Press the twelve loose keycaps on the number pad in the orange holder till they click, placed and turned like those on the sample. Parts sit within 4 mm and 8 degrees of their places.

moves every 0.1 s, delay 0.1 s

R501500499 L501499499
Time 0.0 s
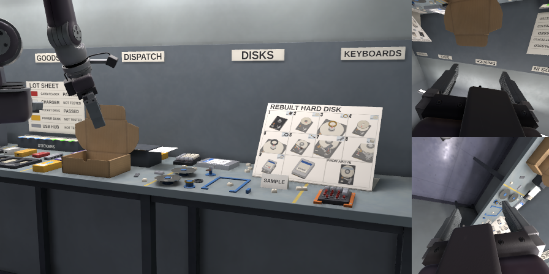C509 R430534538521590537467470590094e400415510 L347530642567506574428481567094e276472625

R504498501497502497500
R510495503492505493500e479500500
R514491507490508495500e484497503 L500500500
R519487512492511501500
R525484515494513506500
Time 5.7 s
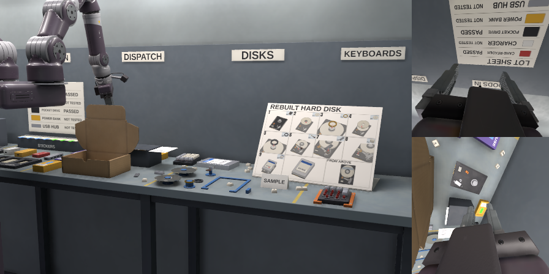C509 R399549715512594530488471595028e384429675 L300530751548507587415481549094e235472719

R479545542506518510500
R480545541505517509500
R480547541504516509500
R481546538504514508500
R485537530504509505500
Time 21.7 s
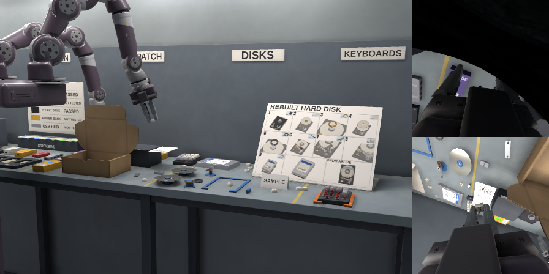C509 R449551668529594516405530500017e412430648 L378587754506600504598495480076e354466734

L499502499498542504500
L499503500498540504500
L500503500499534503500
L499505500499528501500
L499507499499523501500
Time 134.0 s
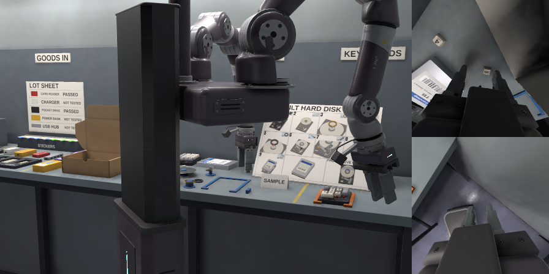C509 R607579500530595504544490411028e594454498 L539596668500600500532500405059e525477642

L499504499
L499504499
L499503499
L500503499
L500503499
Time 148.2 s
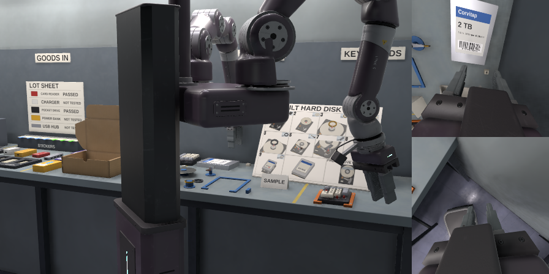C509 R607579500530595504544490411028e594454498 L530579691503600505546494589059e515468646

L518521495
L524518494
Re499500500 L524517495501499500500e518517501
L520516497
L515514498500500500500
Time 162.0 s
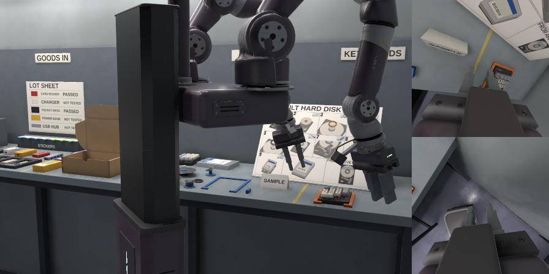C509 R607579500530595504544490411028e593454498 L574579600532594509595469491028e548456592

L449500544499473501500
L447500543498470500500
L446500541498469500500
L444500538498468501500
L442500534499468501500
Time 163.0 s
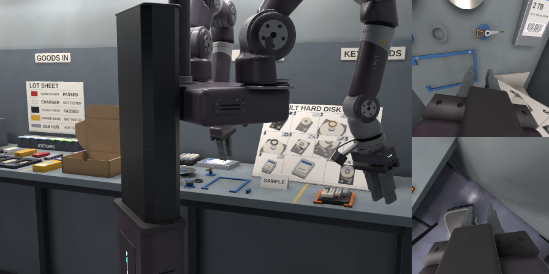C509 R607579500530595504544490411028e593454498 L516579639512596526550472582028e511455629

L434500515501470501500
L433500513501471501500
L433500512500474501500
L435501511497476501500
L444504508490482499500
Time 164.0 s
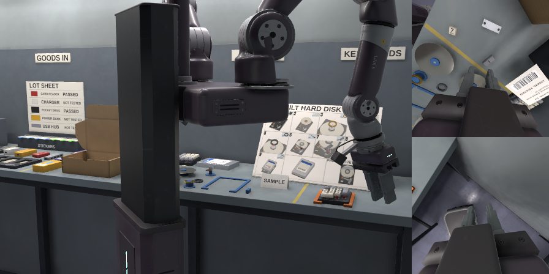C509 R607579500530595504544490411028e593454498 L458585650498600504481496598028e464460636

hold
L500499499500500500500
hold
hold
hold
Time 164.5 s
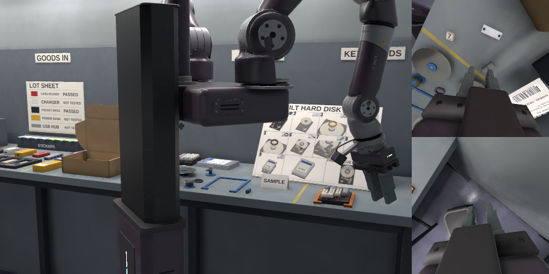C509 R607579500530595504544490411028e593454498 L456588651500600500480500598028e462464637

hold
L500499498
hold
L501499498
hold
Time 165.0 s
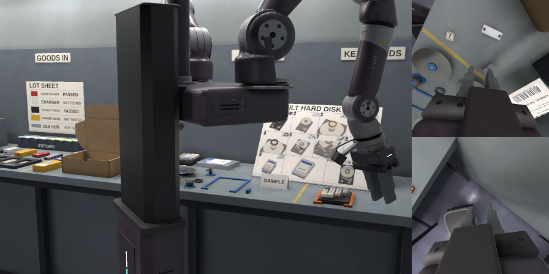C509 R607579500530595504544490411028e593454498 L456588651500600500480500598028e462464637

hold
hold
L499496500506503503500
L499492500513508507531
L499490500517517510500
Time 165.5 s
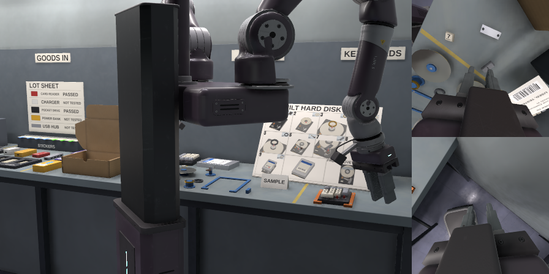C509 R607579500530595504544490411028e593454498 L456588651497600506483494598033e462463636

L498491500517525512500
L496494502509531511500
L494499504500533509500
L494506504490528503500
L496511503484519497500
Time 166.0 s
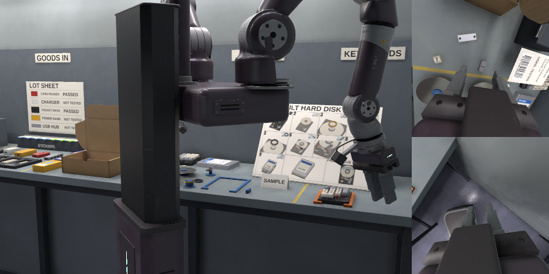C509 R607579500530595504544490411028e593454498 L454585652489596525534480592059e463461633

L498516501482509494500
L499518499483503493500
L500515499489500495500
L500511499496500498500
hold
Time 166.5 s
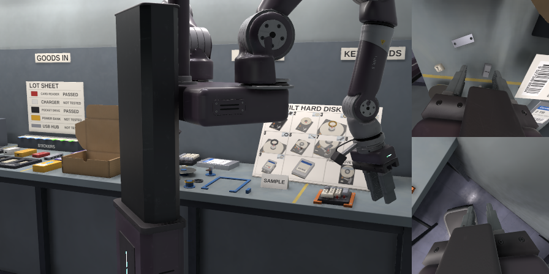C509 R607579500530595504544490411028e593454498 L453594653500600500545500589059e460469638

L501501498
hold
L500499499
hold
L500501500
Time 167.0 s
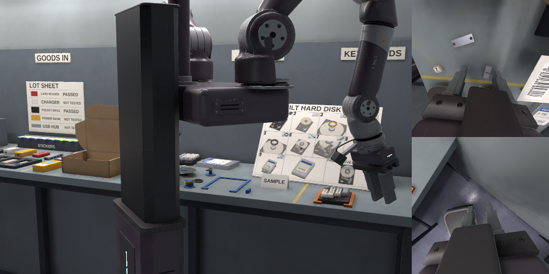C509 R607579500530595504544490411028e593454498 L453595653500600500545500589059e460470638

L501504500
L501505500
L500504499
L500504499
L500504499
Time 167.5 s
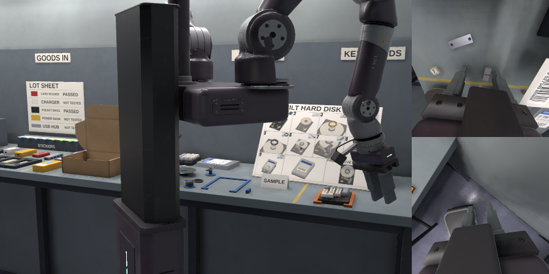C509 R607579500530595504544490411028e593454498 L453597653500600500545500589059e460472639

L500503499
L500503499
L500504499
L500504499
L500499499
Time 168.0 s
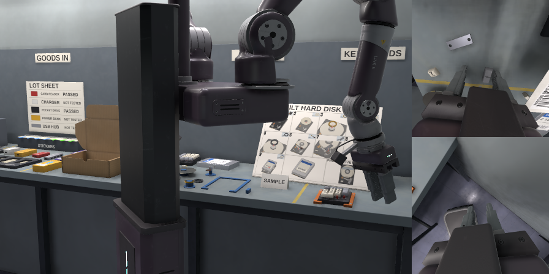C509 R607579500530595504544490411028e593454498 L453599653500600500545500589059e460474639

hold
hold
hold
hold
hold
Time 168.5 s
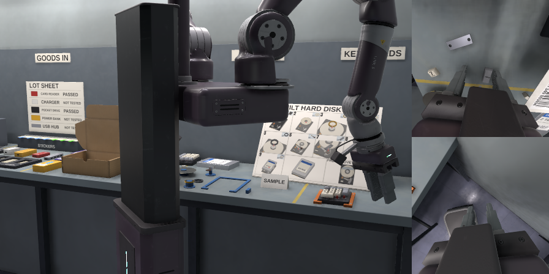C509 R607579500530595504544490411028e593454498 L453599653500600500545500589059e460474639

L500499499500500500460
L500499499500500500460
L500499499500500500469
hold
hold
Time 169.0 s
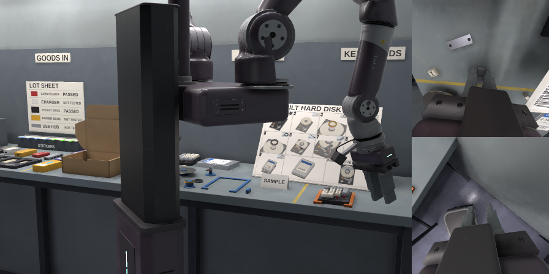C509 R607579500530595504544490411028e593454498 L453599653500600500545500589017e460474639

hold
L500493499500500500495
L500485499
L501473499501501500500
L505465499503502501500
L520464496511505505500
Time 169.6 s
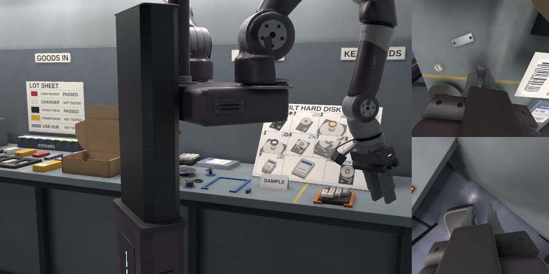C509 R607579500530595504544490411028e593454498 L453591653500600501546499589017e460468638

L538467492520510508500
Re499500500 L552478488520522507500e539481495
L559489487514533506500
L560496486506538505500
L559499486500541504500
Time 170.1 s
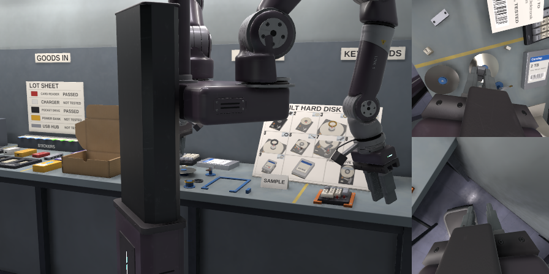C509 R607579500530595504544490411028e593454498 L477579648494596529576485564017e477455635

L558500484497545505500
L558499483498549506500
L556499482499550506500
L553500481500548505500
L551500479501547505500
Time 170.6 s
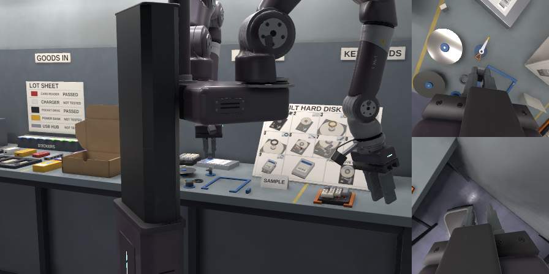C509 R607579500530595504544490411028e593454498 L507579641506596526599498486017e504455633

L550500478502548505500
L548499478503549504500
L547499477504549504500
L546500475505546504500
L545500473506542503500
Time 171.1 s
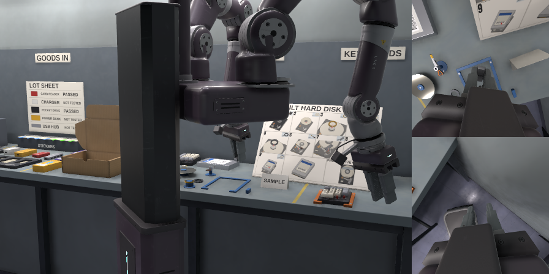C509 R607579500530595504544490411028e593454498 L534579629517596522553510416017e526455623

L544500472506544502500
L543500471507547503500
L542499469507548503500
L542499467507548503500
L542500465508548503500
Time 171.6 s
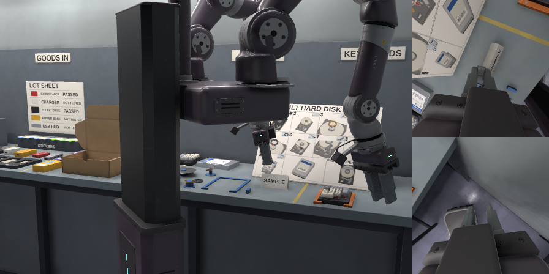C509 R607579500530595504544490411028e593454498 L557579614526595517474524406017e542456607

L542500463508547503500
L542499460509549502500
L541499459510550501500
L541500457509548500500
L541500456508542501500
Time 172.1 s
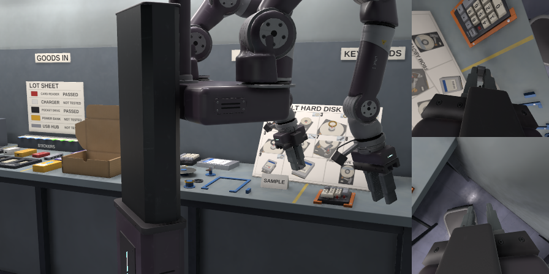C509 R607579500530595504544490411028e593454498 L580579594532594508412533465017e552456589

L540501454506538503500
L540503453504534507500
L539510455502527517500
L534517459502519525500
L521521469501515521500
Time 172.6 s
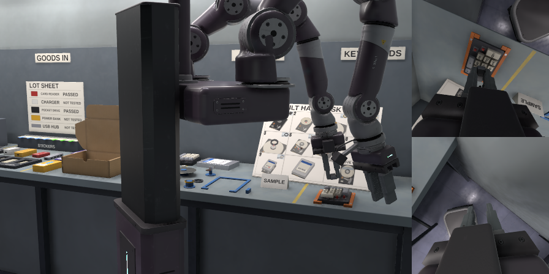C509 R607579500530595504544490411028e593454498 L601582571516599500404515523017e561462573

L510521485500512511500
L503513495500507504500
L499504499
hold
hold
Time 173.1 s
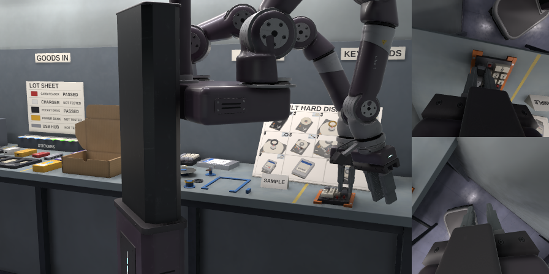C509 R607579500530595504544490411028e593454498 L606590565500600500407499537017e566476567

hold
hold
hold
L498499501
hold
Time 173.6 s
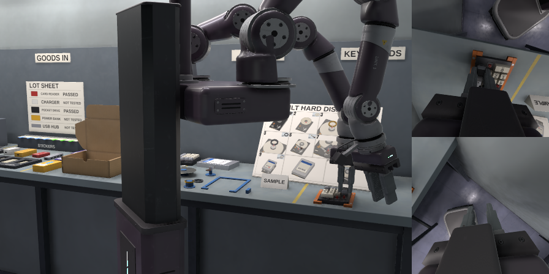C509 R608579500530595504544490411028e593454498 L606590565500600500407499537017e566476567

L498499501
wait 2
L499500500
L498501499
L497502498
L497502497
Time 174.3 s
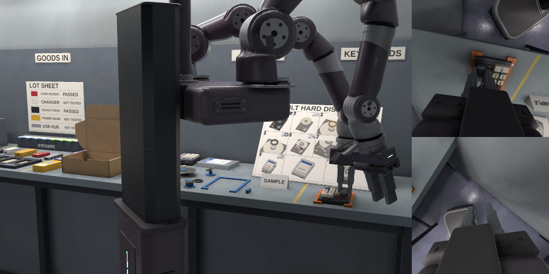C509 R607579500530595504544490411028e593454498 L605590565500600500407500537017e566476567

L498503498
L498504500
L498504501
L499504501
L499503500
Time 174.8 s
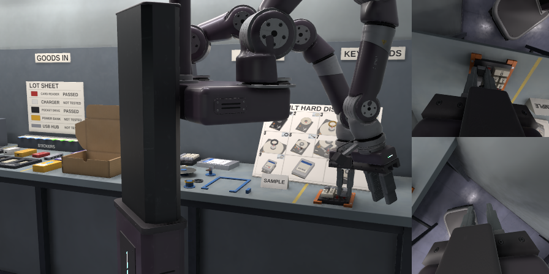C509 R607579500530595504544490411028e593454498 L605592564500600500407499537017e566478567

L499499500
hold
hold
hold
hold
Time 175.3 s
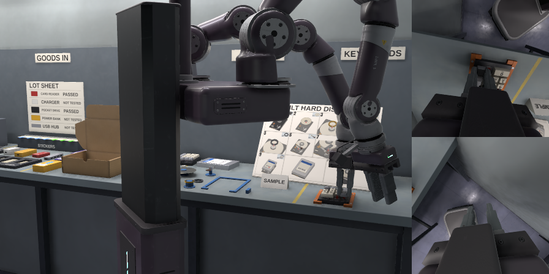C509 R608579500530595504544490411028e593454498 L605592564499600500407499537017e566478567

hold
L499499501499500499510
L499499501499500499505
L498500500500500500500
hold
L499498500
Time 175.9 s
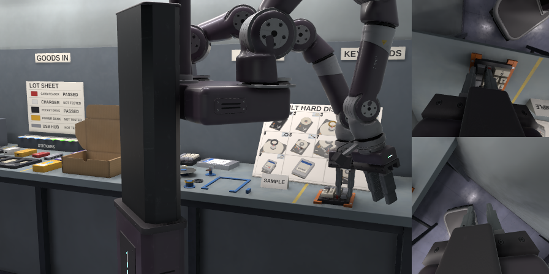C509 R607579500530595504544490411028e593454498 L605592564500600500407500537022e566477567

L499497500
L499495500
L498492501
L498492501
hold
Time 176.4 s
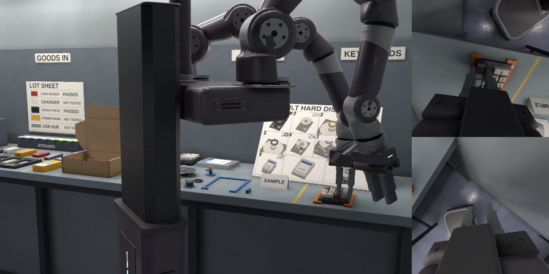C509 R607579500530595504544490411028e593454498 L605590564500600500407500537022e566476567

hold
hold
L499499500500500500478
hold
hold
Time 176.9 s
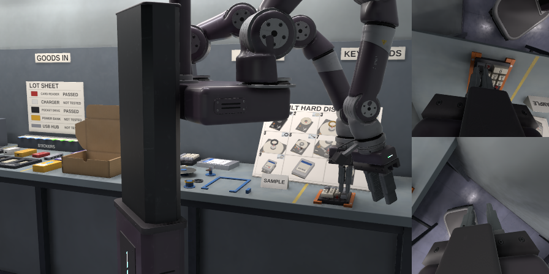C509 R607579500530595504544490411028e593454498 L605589564500600500407500537000e566475567

hold
L499501501
L499504501
L499507500
L499510500
L498511500
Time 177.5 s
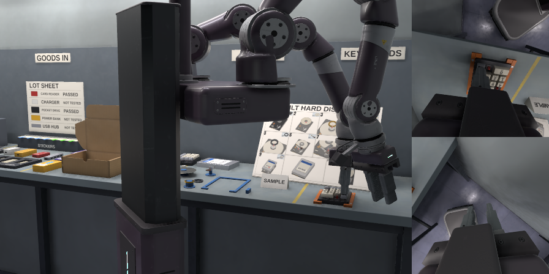C509 R607579500530595504544490411028e593454498 L605591564500600500407500537000e566477567

L498512501
L498514501
L498515501
L498516501
hold
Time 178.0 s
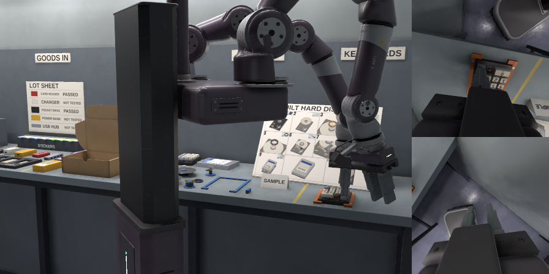C509 R607579500531595504544490411028e593454498 L605592564501600500407500537000e566478567

hold
hold
L498504500
L497493502499499499500
L493477512499491492500
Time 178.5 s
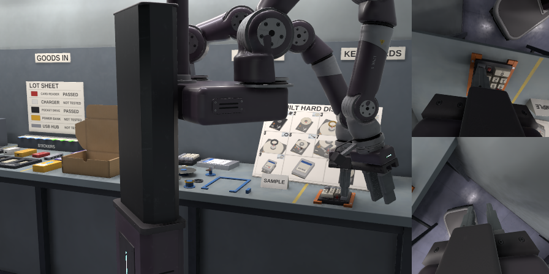C509 R607579500530595504544490411028e593454498 L605592564500600500407500537000e566478567

L488465523498484485527
L483471529499486482500
L484485529500491484500
L486493529500494485500
L485495533500489487500
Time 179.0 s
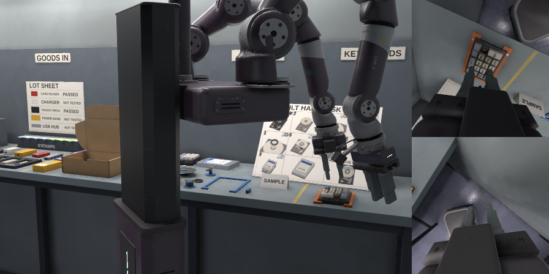C509 R607579500530595504544490411028e593454498 L599581575524597500405523518027e560461574

L479496544497475493500
L473497551494464498500
L471499553493461499500
L470499552492461499500
L469500550491457498500
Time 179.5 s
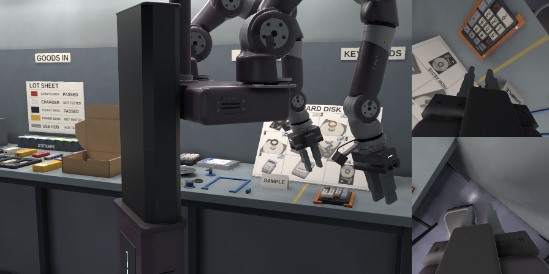C509 R607579500530595504544490411028e593454498 L588579598534594508411535472027e554458589

L468500549491455498500
L467500546492457497500
L466500544493458497500
L464500541492456496500
L461499538492453495500
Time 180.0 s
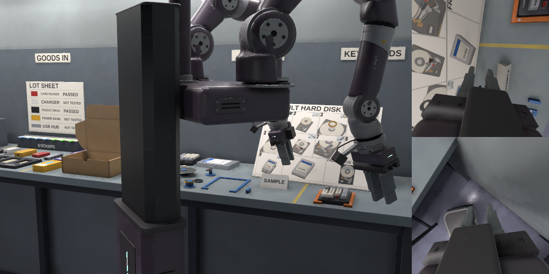C509 R607579500530595504544490411028e593454498 L571579623530594517459528413027e545457608

L460499534492453495500
L458500531492453495500
L456500527493454494500
L455500523494454494500
L453499518494454494500
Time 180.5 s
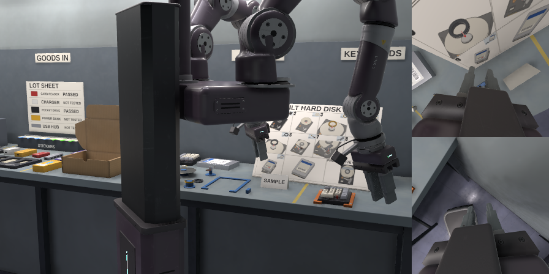C509 R607579500530595504544490411028e593454498 L549579640523594524542513410027e532457622

L451499514494454493500
L449500511494453493500
L448500506495454493500
L447499502496457493500
L447499499496459494500
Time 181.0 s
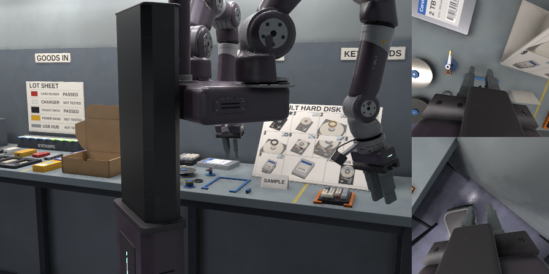C509 R607579500530595504544490411028e593454498 L523579647514595529596495471027e515456631

L445500495496456494500
L445500493496453494500
L444500490496451494500
L443500487496452495500
L443500485497457496500
